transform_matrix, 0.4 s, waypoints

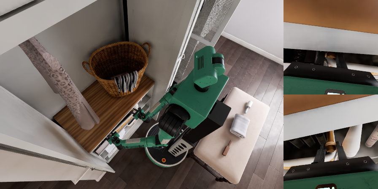R 474 113 183, 87 -9 -49, -10 -100 1, 31. L 512 436 181, 86 -11 -50, -13 -99 0, 29. Camera 61 574 1636, 27 -40 -87, -79 -61 3
right matrix: 0.492 -0.096 0.865 0.474 -0.036 -0.995 -0.090 0.113 0.870 0.013 -0.493 0.183; gripper: 0.031
left matrix: 0.500 -0.126 0.857 0.512 -0.062 -0.992 -0.110 0.436 0.864 0.001 -0.503 0.181; gripper: 0.029

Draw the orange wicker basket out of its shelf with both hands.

right matrix: 0.492 -0.091 0.866 0.471 -0.040 -0.996 -0.082 0.113 0.870 0.006 -0.494 0.183; gripper: 0.000
left matrix: 0.500 -0.128 0.857 0.507 -0.059 -0.992 -0.113 0.436 0.864 0.006 -0.503 0.181; gripper: 0.000
